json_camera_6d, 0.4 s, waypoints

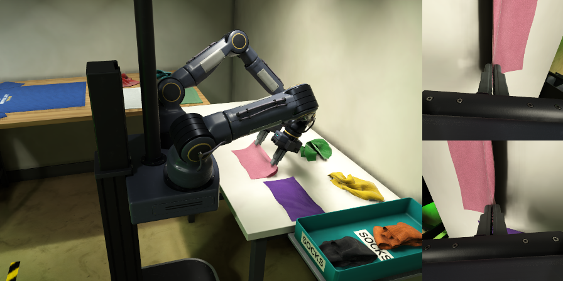R 251 87 1461, -45 84 29, 86 32 40, 2. L 206 10 1618, -45 85 29, -86 -32 -40, 2. Base. Camera 1568, 1 -90 -44
{"right": {"position": [0.251, 0.087, 1.461], "rotation": [-0.244, -0.431, 0.869, 0.860, 0.318, 0.400], "gripper": 0.002}, "left": {"position": [0.206, 0.010, 1.618], "rotation": [0.247, 0.430, -0.868, -0.859, -0.317, -0.402], "gripper": 0.002}, "base": [0.000, 0.000, 0.000]}

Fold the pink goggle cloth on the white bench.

{"right": {"position": [0.277, 0.106, 1.478], "rotation": [-0.244, -0.429, 0.870, 0.812, 0.400, 0.425], "gripper": 0.000}, "left": {"position": [0.232, 0.029, 1.635], "rotation": [0.248, 0.426, -0.870, -0.814, -0.396, -0.425], "gripper": 0.005}, "base": [0.000, 0.000, 0.000]}
